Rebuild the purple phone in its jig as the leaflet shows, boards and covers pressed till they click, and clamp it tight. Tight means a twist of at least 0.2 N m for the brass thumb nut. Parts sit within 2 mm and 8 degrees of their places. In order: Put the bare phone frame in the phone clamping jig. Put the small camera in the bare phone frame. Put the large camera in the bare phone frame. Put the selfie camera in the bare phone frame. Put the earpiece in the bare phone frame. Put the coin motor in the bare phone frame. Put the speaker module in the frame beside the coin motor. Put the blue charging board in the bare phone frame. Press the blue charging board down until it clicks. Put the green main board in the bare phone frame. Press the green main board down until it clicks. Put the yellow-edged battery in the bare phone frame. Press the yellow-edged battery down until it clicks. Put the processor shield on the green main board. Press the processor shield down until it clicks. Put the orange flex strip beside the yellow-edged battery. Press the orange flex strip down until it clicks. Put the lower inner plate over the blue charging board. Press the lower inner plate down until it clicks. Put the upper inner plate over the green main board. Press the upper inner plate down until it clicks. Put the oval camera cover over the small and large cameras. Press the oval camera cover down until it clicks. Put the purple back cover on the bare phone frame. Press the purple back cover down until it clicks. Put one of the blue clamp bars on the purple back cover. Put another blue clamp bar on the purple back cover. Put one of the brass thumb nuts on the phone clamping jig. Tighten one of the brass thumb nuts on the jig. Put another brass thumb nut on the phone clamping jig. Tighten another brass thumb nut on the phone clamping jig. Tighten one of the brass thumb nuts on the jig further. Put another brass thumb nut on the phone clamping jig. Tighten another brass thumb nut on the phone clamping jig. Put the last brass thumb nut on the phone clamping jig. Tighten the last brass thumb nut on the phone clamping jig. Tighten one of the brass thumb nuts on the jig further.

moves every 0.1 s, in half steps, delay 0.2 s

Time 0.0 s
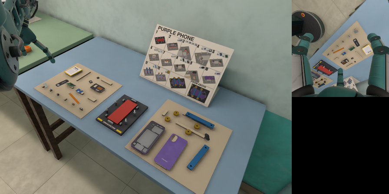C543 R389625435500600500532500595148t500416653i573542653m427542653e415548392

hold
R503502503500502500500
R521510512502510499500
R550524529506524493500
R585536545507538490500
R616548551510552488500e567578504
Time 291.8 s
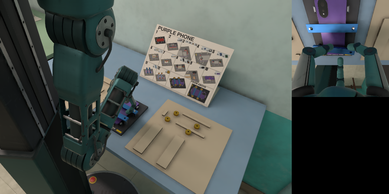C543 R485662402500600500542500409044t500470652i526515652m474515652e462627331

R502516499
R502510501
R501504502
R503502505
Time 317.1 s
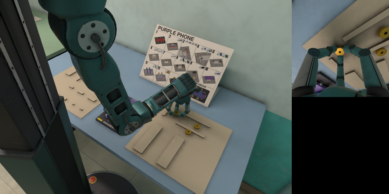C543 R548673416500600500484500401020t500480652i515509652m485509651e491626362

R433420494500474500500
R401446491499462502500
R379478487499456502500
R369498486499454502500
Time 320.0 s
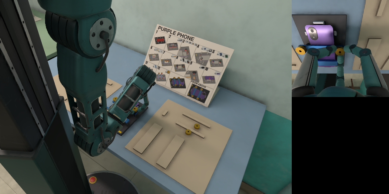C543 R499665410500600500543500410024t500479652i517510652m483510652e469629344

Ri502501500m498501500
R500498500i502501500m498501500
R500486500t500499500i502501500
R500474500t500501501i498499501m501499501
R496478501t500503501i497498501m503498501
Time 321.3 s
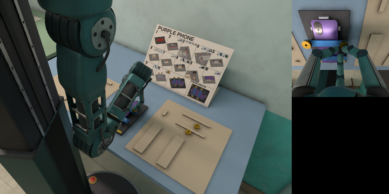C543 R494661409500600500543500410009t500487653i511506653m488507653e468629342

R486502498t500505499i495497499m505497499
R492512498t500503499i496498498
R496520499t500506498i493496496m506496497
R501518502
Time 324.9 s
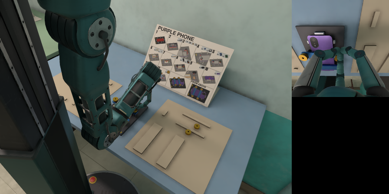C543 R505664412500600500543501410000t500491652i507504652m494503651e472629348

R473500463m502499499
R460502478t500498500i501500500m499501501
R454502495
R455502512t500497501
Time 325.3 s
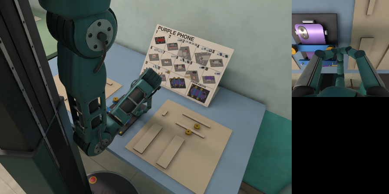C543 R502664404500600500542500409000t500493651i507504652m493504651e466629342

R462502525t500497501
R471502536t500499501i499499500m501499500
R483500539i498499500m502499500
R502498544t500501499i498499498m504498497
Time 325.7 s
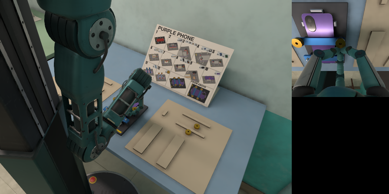C543 R493665406500600499543499410003t500490652i508505652m492505652e466628339

R521500543t500507495i493496494m511494492
R533502536
R539504525t500500499i501501500m502499498
R526502509
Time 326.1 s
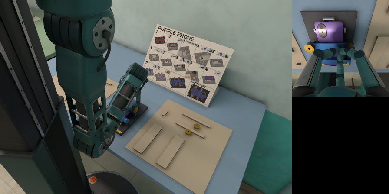C543 R494664414500600500543500410000t500491651i505503650m493504651e471629346

R510498501
Rt500503499i497498499m505497498
Rt500508497i491495495m510494494
R505500497t500511495i487493492m514492491
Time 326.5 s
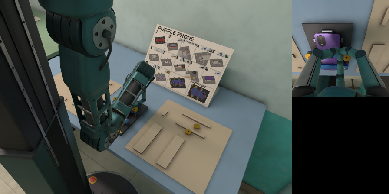C543 R498665417499600500543500410001t500490651i507504650m493504651e472629349

R520500495t500507496i491495494m510494493
R536500491t500499500i499500500m501499499
R538502475i501500500m499500500
R528504460
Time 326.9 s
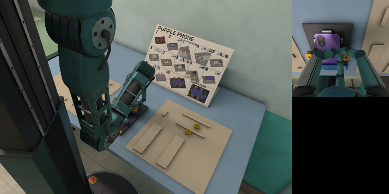C543 R500664417500600500543501410000t500492650i506504650m494503650e473629350

R512504451
R496504453
R485502458
R474500466t500505498i493496496m506496496
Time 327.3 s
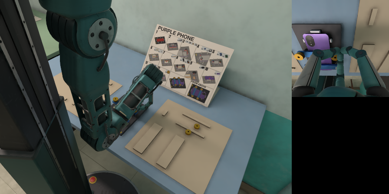C543 R505665409499600500543501410001t500490650i508505651m493504651e470629347

R461500477t500509496i487493492m512493492
R452500493t500508496i487492491m513492491
R454502510
R460502524t500501499i495497497m505497497
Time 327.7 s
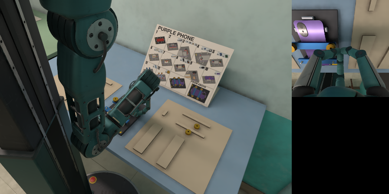C543 R500665403500600500543500410000t500494649i507504650m493504650e465628341

R472500534t500497501i501500500m500500501
R483500539
R502500544
R521502545
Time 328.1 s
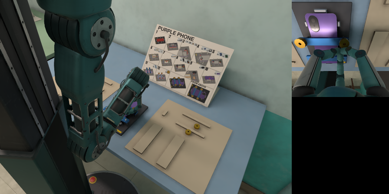C543 R492665408500600499543499410000t500491650i506504650m493504651e467628340

R534502534
R542504522
R543502508t500503499i497499499m504498497
R543498495t500508496i491495495m510494493
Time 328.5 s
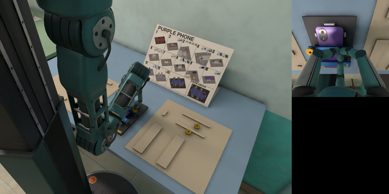C543 R496665416500600500543500410002t500490651i507504650m492504652e471629347

R538500477t500511495i487493492m513493491
R527502462t500504498i495497497m504498497
R511504453t500499501i500500501m499501501
R499504452
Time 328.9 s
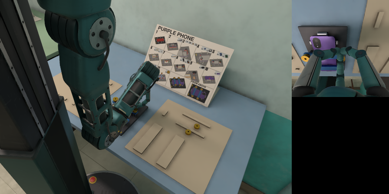C543 R504665415500600500543501410000t500492650i507504650m495503649e473629349

R485502456
R475500464t500502499i497498498m503498498
R458502478t500507496i491495494m509495494
R452500495t500508495i487492491m513493491
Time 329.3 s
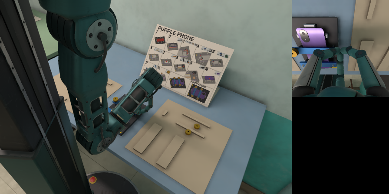C543 R504665405500600501542500409000t500492650i508505651m493504651e467629344

R453500512
R460502524t500504497i491495494m508495494
R472502534t500498501i500500501m500500501
R483500539t500498501i501501501m499501501
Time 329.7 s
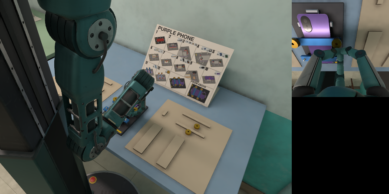C543 R495665405500600500543500410000t500493650i506504650m494504650e465628339

R502500544
R521502543
R536504535
R543504525i502501501
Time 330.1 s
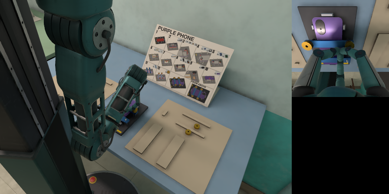C543 R492665412500600500543500410000t500491651i505503650m491505651e469629344

R543502508t500502499i498499499m504498498
R543498495t500507497i491495494m510494494
R541500474t500510495i487492491m513492492
R528504460t500504499i494497497m504498498
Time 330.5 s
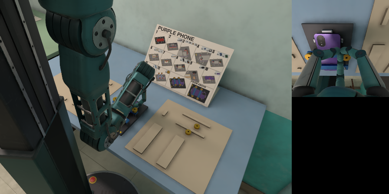C543 R500665417499600500543500410000t500491650i508504651m494503650e473629350

R513504454t500499500i500500501m499501501
R498504454t500499500
R485500458i499500500
R474500466t500502499i496498497m503498498
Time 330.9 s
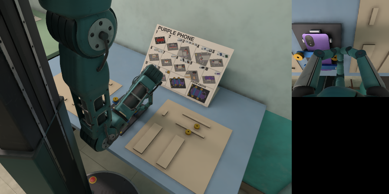C543 R505665409499600500543500410001t500491651i508504651m493504650e470629347

R459502476t500507496i490494493m509495494
R451500490t500508495i486492490m513493491
R460498501t500505498i490494494m509495495
R476494506t500498501i499499500m501500500
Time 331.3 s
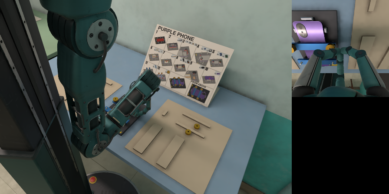C543 R500665403500600500543500409000t500493649i507504650m494504650e465628340

R488484507t500498501i500500501m499500501
R496476505t500498501
R499482504i499499499
Rt500504498i493496495m506496496
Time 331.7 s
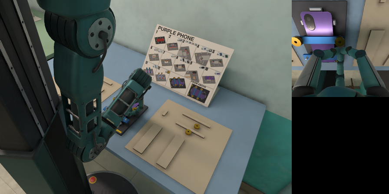C543 R495663404500600500543500410001t500491650i508504652m493504651e465628340

Rt500510495i487493491m512493492
Rt500510495i487493491m513493491
R502498501t500505498i493496496m507496496
R505494504500498500500t500500499i497498498m502499498
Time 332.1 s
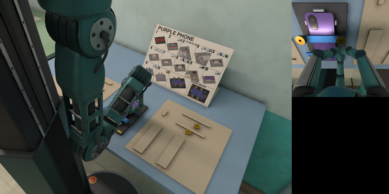C543 R495661405500600500543500410000t500492650i506504650m494504650e465628340

R508486508500494500500t500491501i508505501m492505501
R509486513500484500500t500483502i517510502m483510502
R510492515500476500500t500484502i518510502m483510503
R512498516500470500500i512507502
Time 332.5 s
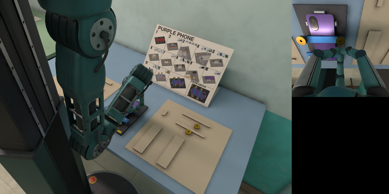C543 R496659406500600500546500411006t500488650i509505650m491505650e468629343

R510504515500468500500i505503501m495503501
R509508513500468500500i500500501m499500500
R507514510500468500500
R505520505500478500500i499499500m501499500
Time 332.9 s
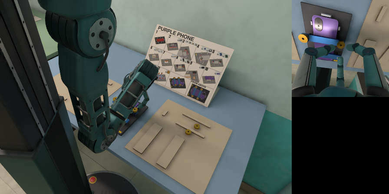C543 R498659409500600500564500423037t500474652i524514653m476514653e472629349

R502526501
R500522500t500501500
R498516499i499499500m501499500
R500508500
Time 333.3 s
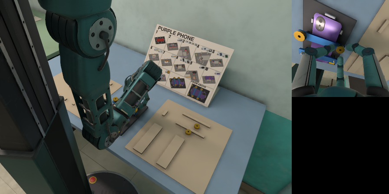C543 R499664410500600500573500432036t500474652i523513653m477513653e473629350

Rt500500501m501499500
hold
hold
Rt500502500i498499500m501499500
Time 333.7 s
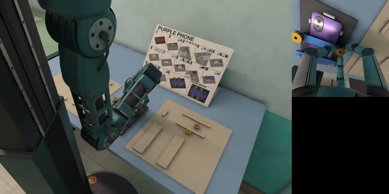C543 R499665410500600500573500432034t500475653i522513653m478513652e473629349

Rt500506500i495497500m506496500
Rm509495500
Rt500506500i495497500m505497500
Rt500506500i495497500m501500500
Rt500510495i487493493m513493493
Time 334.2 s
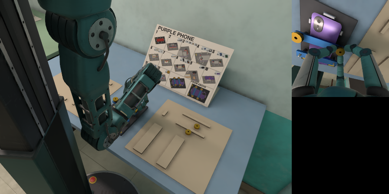C543 R499665410500600500573500432023t500480653i517510653m483510653e473629349

Rt500520489i476486484m525485483
Rt500518490i478487485m524486485
Rt500516491i480488487m522487486
Rt500516491i479488486
Rt500517491i478488486m522487486
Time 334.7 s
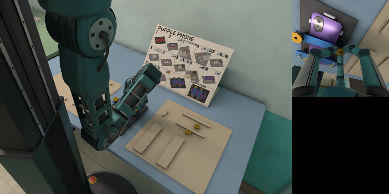C543 R499665410500600500573500431019t500483652i515509652m485509652e473629349

Rt500518491i477487485m523487485
Rt500520489i475486482m526485482
Rt500524486i470483478m530483478
R500498500500514500500t500526484i467482474m533481474
R500498500500532500500
R502498501500544500500t500525485i468482476m531482476
R502498501500546500500i468482475
R502498501500548500500t500526484i466481473m533481474
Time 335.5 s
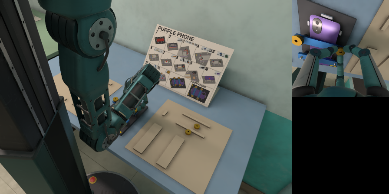C543 R499666410500600500562500422018t500483652i515509652m485509652e471629347

R501498498502548499500i466481473
R501498498502546499500i466481473
R500498500500546500500
R502498501500536500500
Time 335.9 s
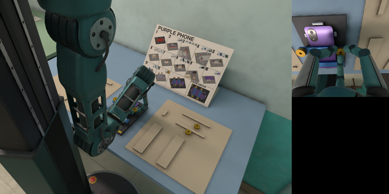C543 R499666410500600500532500405018t500483652i515509652m485508652e467629342

R502498499500524500500
R501498498500518500500
R501498498500516500500
R501498498500516500500
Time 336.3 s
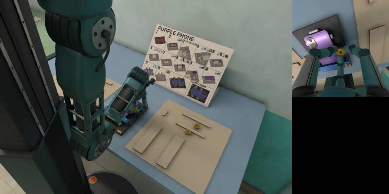C543 R499666410500600500510500400018t500483652i515509652m485508652e466628340

R501498498500516500500
R501498498501516498500
R501498498501516498500
R501498498500516500500
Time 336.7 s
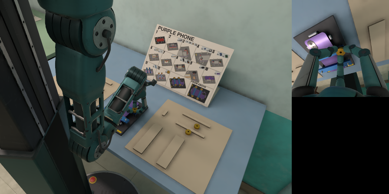C543 R499666410500600500499500400018t500483652i515509652m485508652e466628338

R502498499500516500500
R501498498500518500500
R501498498500518500500
hold
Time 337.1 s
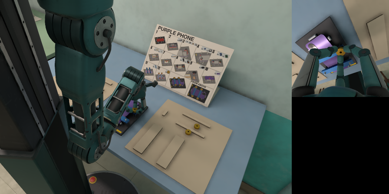C543 R499666410500600500488500401018t500483652i515509652m485508652e466628337

hold
R501498498500502500500t500523487i470484478m529484479
Rt500510495i486492493m513493493
Rt500499500i500500501m500500501
Rt500499500i501500500m499500500
Rt500499500i501501500m499501500
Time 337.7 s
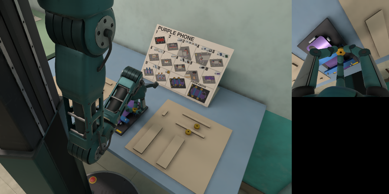C543 R499666410500600500482500402019t500483652i516509652m485509652e466628337

Rt500499499i501501499m499501499
Rt500497499i504502499m496502499
Rt500495500m495503500
Rm496502500
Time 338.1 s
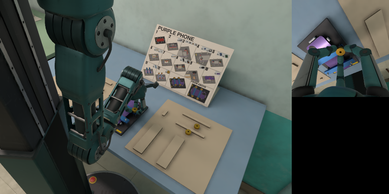C543 R499665410500600500481500402025t500479652i518511652m482510652e466628337

Rt500498501
R500500500500498500500
R500500500500470500500
R500500500500434500500
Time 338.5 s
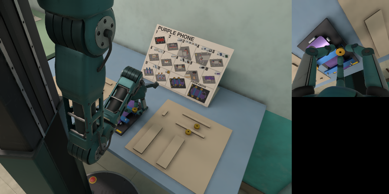C543 R499665410500600500481500402033t500475652i521512652m479512652e466628337

R502500501500412500500
R502500501500408500500
R501500502500408500500
R499498502500410500500
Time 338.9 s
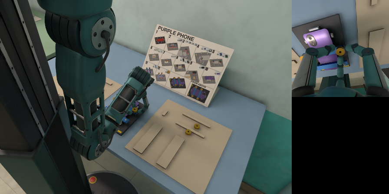C543 R499665410500600500536500407033t500475653i521512652m479512652e468629343

R500498500499438502500
R502500501499472502500
hold
hold
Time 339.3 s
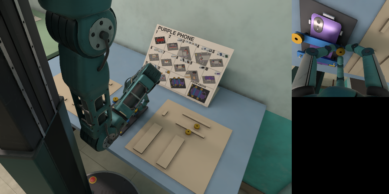C543 R499665410500600500573500432033t500475653i521512652m479512652e473629349

Rt500502500
Rt500505500i495497501m505497501
Rt500505500i492495501m509495501
Rt500505500i496498500m504498500
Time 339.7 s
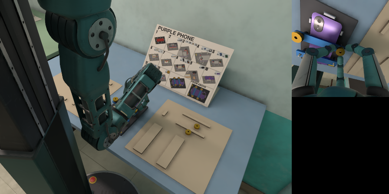C543 R499665410500600500573500432030t500477653i521512652m479512652e473629350

Rt500505500i495497499m503498499
Rt500504499i494496497m507496497
Rt500514492i480488488m521488488
Rt500520488i473485482m528484481
Rt500517491i476487485m525486485
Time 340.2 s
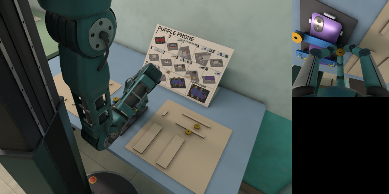C543 R499665410500600500573500432021t500482653i516509653m483510653e473629350

R500498500t500518490i476486484m525486484
Rt500519490i475486483m526485483
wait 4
R500496500
hold
hold
R500496500500520500500
R500496500500538500500
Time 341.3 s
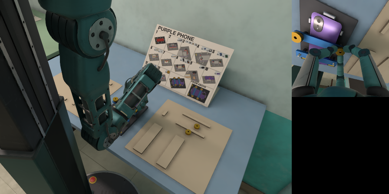C543 R499666410500600500573500432019t500482652i515509652m485509652e473629349

R500496500501546498500t500520489i473485482m527485482
R500496500501546498500t500523487i470483479m530483479
R502496501500548500500t500525485i467481475m532482476
R502498501502546501500t500526484i465480473m532482475
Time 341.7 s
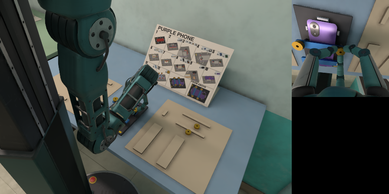C543 R498665410500600500550500414018t500483652i516509653m486508652e470629345

R502496501502536501500t500525485i466481474m531482476
R502496499501524498500m531483477
R502496499501518498500
R502496499500516500500t500524485i467481475m531483477
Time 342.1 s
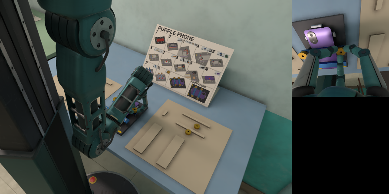C543 R498665410500600500527500404018t500483651i516509653m486508652e467629342

R502496499500518500500
R502496499500518500500
R502496499500518500500
R501498498500518500500i467481474m532483476
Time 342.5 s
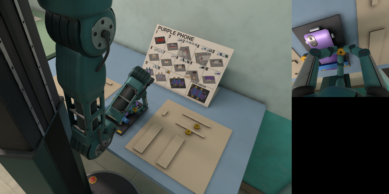C543 R499665410500600500516500401018t500483651i516509653m485509652e467629341

R501498498502518501500i467481474m533483476
R499498498502516501500t500523486m534482475
R497498497500516500500t500524486i467481474m535481474
R497498497498518499500m536481473
